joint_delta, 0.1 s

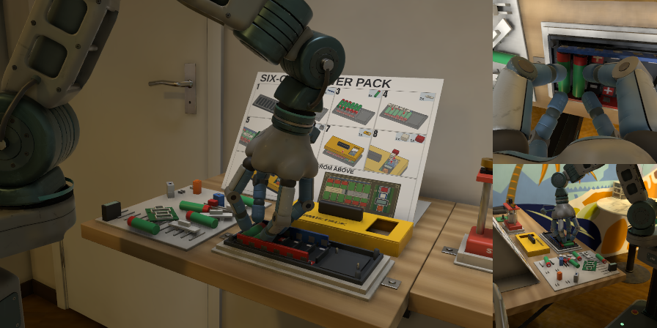R joints 28 44 20 105 -21 65 99, 370 -362 846, 8 24 -97, -88 -45 -18, 36, tips 0 -27 157, 27 0 157, 0 27 157, -27 0 157. Torso joints 485. Base. Camera -248 -485 1095, 94 23 -24, 24 -97 2

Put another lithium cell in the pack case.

R477488444539541515401501t500500500i501500500m500500500r500500500
